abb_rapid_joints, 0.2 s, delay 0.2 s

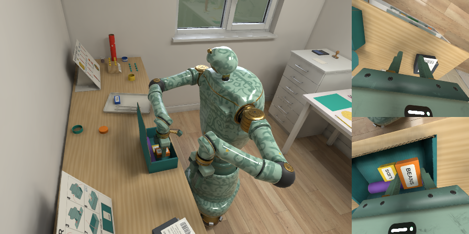R joints 101 0 -93 81 122 -105 122, 484 67 85, 1 0 -100, 13 99 0, 49. L joints 97 74 -68 118 132 -122 86, 460 359 193, 17 0 -99, -1 100 -1, 40. Torso joints 241. Base. Camera 815 814 972, -37 -69 -62, -90 42 6
T_ROB_R: MoveAbsJ [100.8,0.0,-93.1,80.9,121.7,-104.8,121.5], vmax, fine, tool0;
T_ROB_R: g_MoveTo 49.2;
T_ROB_L: MoveAbsJ [96.7,74.1,-68.2,118.2,131.9,-121.6,86.1], vmax, fine, tool0;
T_ROB_L: g_MoveTo 40.2;
Set_torso [241.5];
Set_base [0.0,0.0,0.0];

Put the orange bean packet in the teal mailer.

T_ROB_R: MoveAbsJ [94.6,-0.4,-95.2,78.7,113.9,-100.2,118.3], vmax, fine, tool0;
T_ROB_R: g_MoveTo 46.7;
Set_base [0.2,-0.1,0.0];
